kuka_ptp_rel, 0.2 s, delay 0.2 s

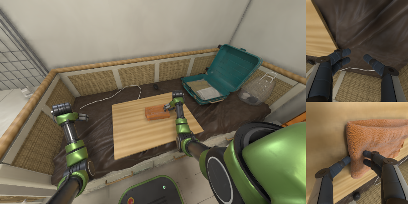R joints 17 27 80 -10 -93 -100, 654 -342 47, 24 44 -86, 1 89 46, 29, tips 0 -24 145, 12 22 147, -12 22 146. L joints 12 30 90 -17 -90 -110, 692 338 140, 32 -29 -90, 23 95 -22, 30, tips 0 24 145, 12 -23 146, -12 -23 146. Torso joints 308. Base. Head -18 46. Camera 111 -25 793, 66 -21 -72, -31 -95 0

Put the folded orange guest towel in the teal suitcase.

R: PTP_REL {A1 0.00, A2 0.06, A3 -0.36, A4 0.00, A5 0.29, A6 0.05}
R: GRIP(16.3)
R: SET_thumb({thumb_x 0.0, thumb_y 2.2, thumb_z 0.0})
R: SET_index({index_x 0.0, index_y -2.5, index_z 0.1})
R: SET_middle({middle_x 0.0, middle_y -2.6, middle_z 0.1})
